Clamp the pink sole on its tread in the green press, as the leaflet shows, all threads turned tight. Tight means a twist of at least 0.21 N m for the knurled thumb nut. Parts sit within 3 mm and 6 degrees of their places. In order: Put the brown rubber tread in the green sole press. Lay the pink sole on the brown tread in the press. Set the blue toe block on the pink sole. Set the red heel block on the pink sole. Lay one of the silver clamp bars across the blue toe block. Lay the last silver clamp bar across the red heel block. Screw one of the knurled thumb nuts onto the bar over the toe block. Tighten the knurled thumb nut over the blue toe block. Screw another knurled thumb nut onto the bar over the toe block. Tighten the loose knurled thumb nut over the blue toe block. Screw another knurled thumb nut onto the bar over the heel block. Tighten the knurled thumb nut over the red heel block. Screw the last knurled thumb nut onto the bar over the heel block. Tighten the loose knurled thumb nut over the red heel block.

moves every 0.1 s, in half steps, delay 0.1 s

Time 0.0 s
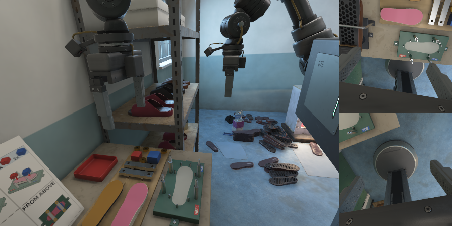C523 R554545400500600500536500593110e601441434 L476536334500600500536500593110e523462290

hold
R500498500
R500496500
R500492500e500492500 Le495496497
R502488500e498486500 Le494492493
R502484500e498482500 Le492490492
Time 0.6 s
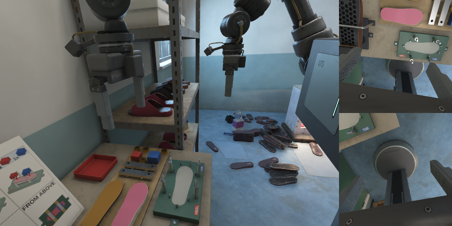C523 R554544400500600500536500593110e601441434 L476536334500600500536500593110e522462290

R500480500e500480500 L500502500e490490492
R500474500e500476500 Le490488492
R500472500e500472500 Le489486490
R500470500e500468500 Le487484491
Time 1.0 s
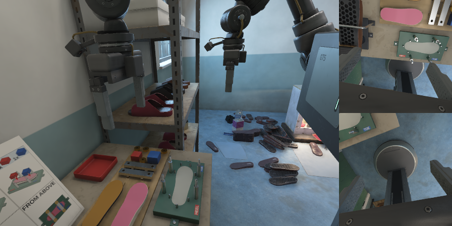C523 R554540400500600500536500593110e601436434 L476536334500600500536500593110e520459289

R500466500e500464498 Le485482491
R500462500e500462500 Le485482491
R500460500e500460500 Le485482491
R500460500e500460500 Le485480491
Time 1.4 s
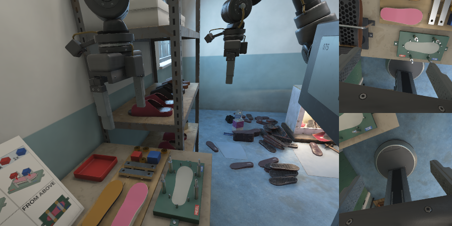C523 R554533400500600500536500593110e601429434 L476536334500600500536500593110e518456287

R502458500e500458500 Le484480494
R502456500e500458502 Le484480494
R500452500e502456501 Le484480494
R500452500e502456500 Le486480495
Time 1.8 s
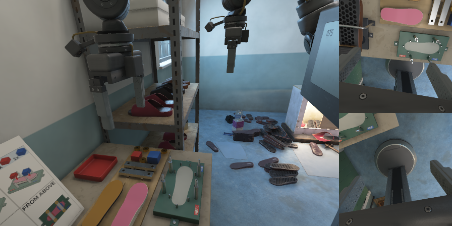C523 R554524400500600500536500593110e601420434 L476536334500600500536500593110e514452286

R500454500e502456500 Le486482495
R500454500e502456500 Le487482497
R500454500e502456500 Le487482497
R500458500e500458500 Le487482499
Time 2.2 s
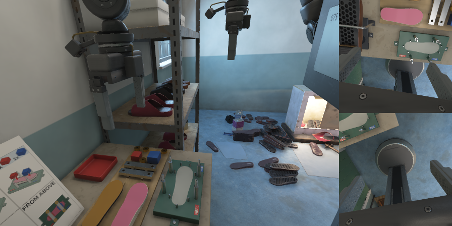C523 R554513400500600500536500593110e602411434 L476536334500600500536500593110e511448285

R500458500e500458500 Le487482499
R500458502e500458500 Le487482499
R500460502e500458500 Le488482501
R502462500e498458500 Le488482501
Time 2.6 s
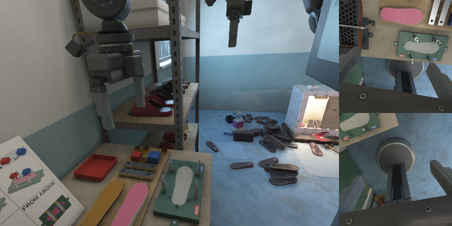C523 R554504400500600500536500593110e602402434 L476536334500600500536500593110e509444285

R502464500e494460500 Le488482501
R500466500e494460500 Le490482500
R500470500e496466499 Le492484502
R500474500e498474500 Le494488501
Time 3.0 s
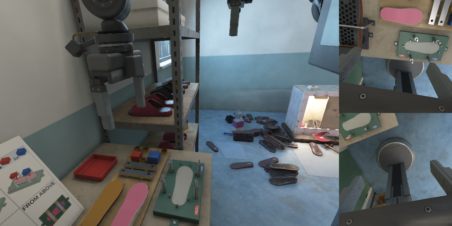C523 R554497400500600500536500593110e601393434 L476536334500600500536500593110e506440286

R500478500e500478500 Le494492501
R500482500e500482500 L500496500
R502486500e500486500
R502490500e502490500
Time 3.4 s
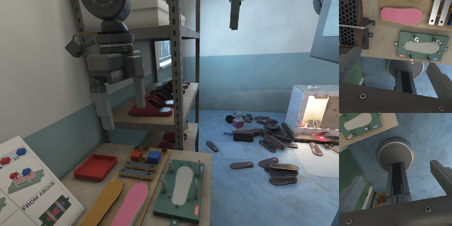C523 R554492400500600500536500593110e600388434 L476536334500600500536500593110e505438286

R500492500e502494500
hold
hold
hold
